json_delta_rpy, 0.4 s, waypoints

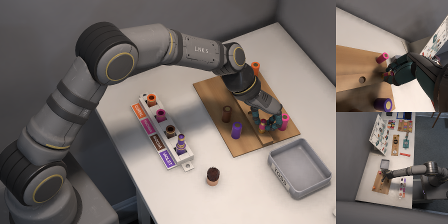R 582 -98 50, 0 0 -100, 51 -86 0, 11, tips 13 26 105, 21 48 106, 5 51 105. Base. Camera -61 -569 1107, 36 48 -80, 80 -60 1

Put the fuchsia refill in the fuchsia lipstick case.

{"arm": {"position": {"x": -16.2, "y": 16.4, "z": 48.1}, "grip": 0.00, "thumb": {"thumb_x": -0.1, "thumb_y": 6.2, "thumb_z": -2.0}, "index": {"index_x": -0.9, "index_y": -3.3, "index_z": -1.4}, "middle": {"middle_x": 0.0, "middle_y": -1.9, "middle_z": -1.1}}, "base": {"forward": -0.2, "left": 0.1, "turn_left": 0.0}}
